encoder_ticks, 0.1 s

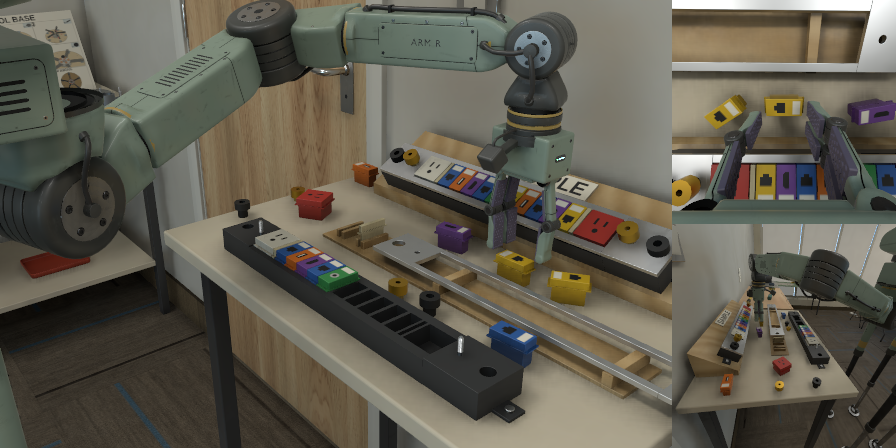R joints -21 109 90 88 -109 -91 -68, 725 -232 55, 0 0 -100, 0 100 0, 54. Torso joints 612. Base. Camera 51 -738 438, 55 73 -40, 80 -61 -2
1812,3287,3073,3053,811,1016,1278,54,612,0,0,2048

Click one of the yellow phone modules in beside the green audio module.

1810,3278,3078,3061,819,1025,1269,54,612,0,0,2048
